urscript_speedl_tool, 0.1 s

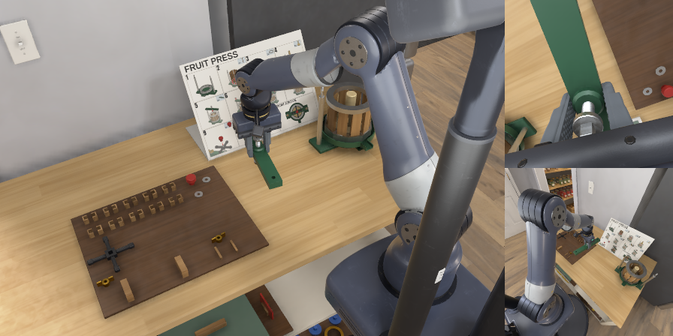R -19 839 965, 0 100 5, -94 2 -33, 34. Base. Camera 1041, -3 68 73, 100 4 0

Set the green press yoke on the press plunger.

speedl(in_tool([-0.157, -0.225, -0.062, 0.08, -0.11, 1.22]), a=5)
rq_move(204)
set_base([0.000, 0.000, 0.00])
